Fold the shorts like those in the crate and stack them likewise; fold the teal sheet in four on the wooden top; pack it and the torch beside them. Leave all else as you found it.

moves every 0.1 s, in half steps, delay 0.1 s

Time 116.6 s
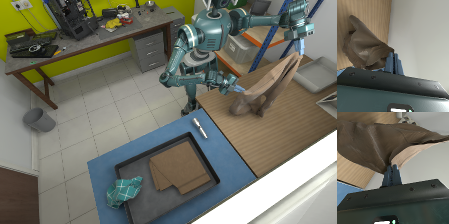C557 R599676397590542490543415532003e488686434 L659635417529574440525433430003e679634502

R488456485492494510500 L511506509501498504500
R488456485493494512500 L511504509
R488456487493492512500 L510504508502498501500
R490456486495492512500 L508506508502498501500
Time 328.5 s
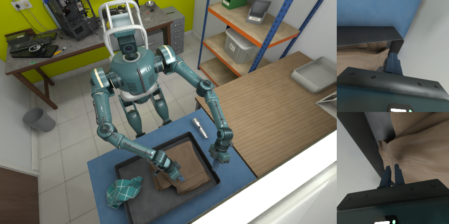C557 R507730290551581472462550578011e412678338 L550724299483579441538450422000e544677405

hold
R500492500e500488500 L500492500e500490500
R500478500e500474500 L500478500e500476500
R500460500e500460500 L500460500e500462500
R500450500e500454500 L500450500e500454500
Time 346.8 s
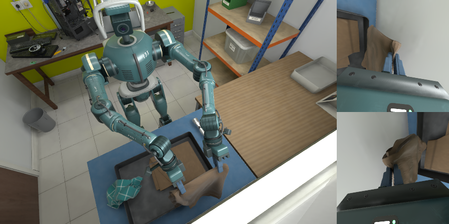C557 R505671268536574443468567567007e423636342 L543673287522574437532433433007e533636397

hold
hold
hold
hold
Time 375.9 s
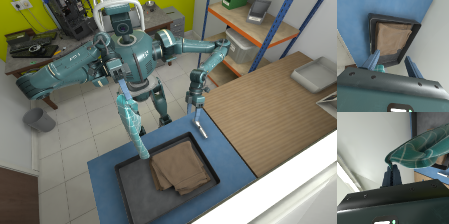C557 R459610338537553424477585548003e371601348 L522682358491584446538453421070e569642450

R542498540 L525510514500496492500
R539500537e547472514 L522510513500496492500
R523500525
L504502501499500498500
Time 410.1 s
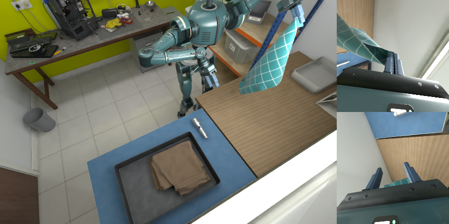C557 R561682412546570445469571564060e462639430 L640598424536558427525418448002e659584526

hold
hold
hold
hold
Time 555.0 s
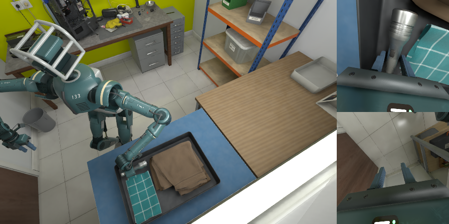C557 R273726332504599483598499520044e227655401 L430752307498600504543505410041e483674356

L501460502
L500460500
L502460499
L502458501502500499503
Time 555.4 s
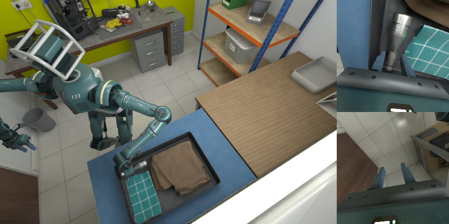C557 R273726332504598483598499520044e227655401 L430743307498600504543505410041e483673357

L507444502500500500500
L511432503500500500503
L514424505499500498500
L514424505
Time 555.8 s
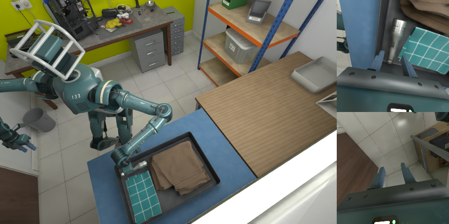C557 R273726332504598483598499520044e227655401 L432730308498600504543505410047e485671360

L515422502498500501500
L515428502498500501500
L509456504
L502486501502500499503
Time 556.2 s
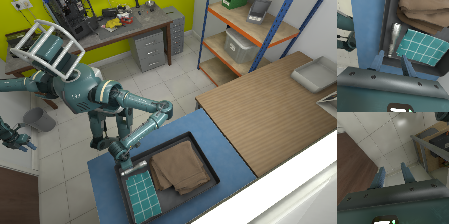C557 R273725332504598483598499520044e227655401 L435715308498600503543503410047e486670363

hold
hold
hold
hold
L526486526498486499509
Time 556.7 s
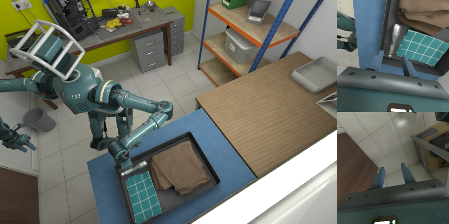C557 R273726332504598483598499520044e227655401 L435714308498600503543504410050e485669362

L551470550498470499519
L563462564498464499500
L561462562499464498511e517506585
L558464561499464498500e512512580
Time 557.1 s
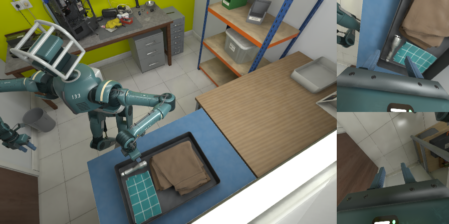C557 R273725332504598483598499520044e227655401 L445708319499600501561502421073e489669375

L560464560499464498510e506508581
Re500494500 L563462562499464498500e500488589
Re500498500 L559466563499466498505e493470595
L552472562500468500500e485464597
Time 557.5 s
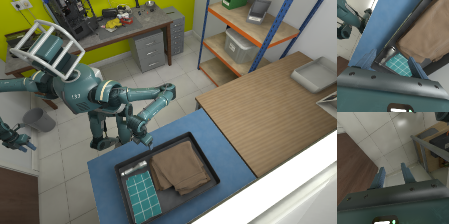C557 R273725332504598483598499520044e227655401 L458700332500600500580500440092e490669393

L547480560498470501504e476460594
L547484558498470501500e468454594
L547484560500468500505e464462589
L547482560500468500500
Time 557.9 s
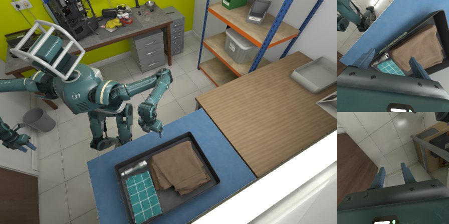C557 R273726332504599483598499520044e227655401 L469695345500600499592500460101e485661414

L546484560498470501504
L546486560498470501500
L546484562498470501505
L547484560498470501500e468510548
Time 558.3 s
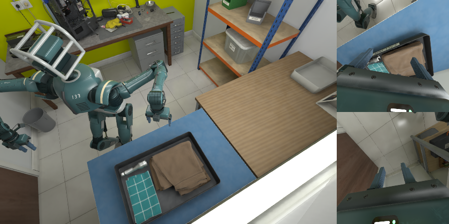C557 R273725332504598483598499520044e227655401 L479692358500600497598500482110e477659430

L544486556500472500500e481530530
L526492534500482500500e494532514
L509498512
hold
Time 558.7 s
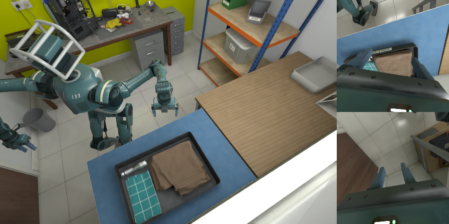C557 R273725332504598483598499520044e227655401 L486689367500600496600500498110e473664437

hold
hold
hold
hold
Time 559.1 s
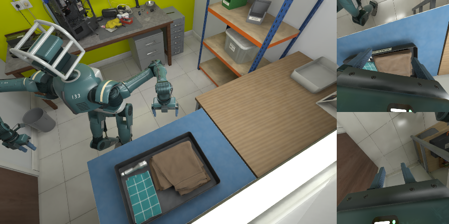C557 R273726332504598483598499520044e227655401 L486689367500600496600500498110e473664437

hold
hold
hold
hold
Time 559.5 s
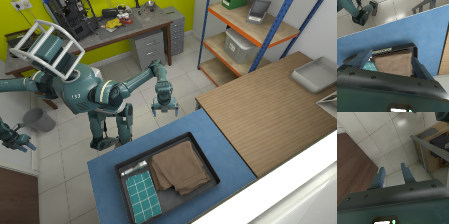C557 R273726332504598483598499520044e227655401 L486689367500600496600500498110e473664437

done
